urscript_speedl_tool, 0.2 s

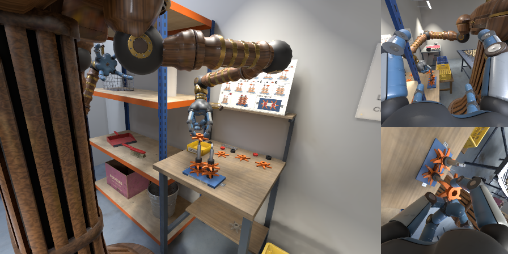R 55 281 848, -2 89 -45, -74 -31 -59, 0, tips 0 23 145, 38 -5 182, 2 37 180, 27 1 109. L -408 -54 1000, 73 -5 -69, -53 -67 -52, 195, tips 0 110 179, 110 0 179, 0 -110 179, -110 0 179. Base. Camera 495, 1 28 96, 100 -4 0

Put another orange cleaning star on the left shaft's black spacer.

speedl(in_tool([0.007, -0.014, 0.013, -0.07, 0.02, 0.56]), a=5) # right
rq_move(255) # right
set_thumb([0.000, 0.000, 0.000]) # right
set_index([0.000, 0.000, 0.000]) # right
set_middle([0.000, 0.000, 0.000]) # right
set_ring([0.000, 0.000, 0.000]) # right
speedl(in_tool([0.000, 0.000, 0.000, 0.00, 0.00, 0.00]), a=5) # left
rq_move(0) # left
set_thumb([0.000, 0.000, 0.000]) # left
set_index([0.000, 0.000, 0.000]) # left
set_middle([0.000, 0.000, 0.000]) # left
set_ring([0.000, 0.000, 0.000]) # left
set_base([0.000, 0.000, 0.00])
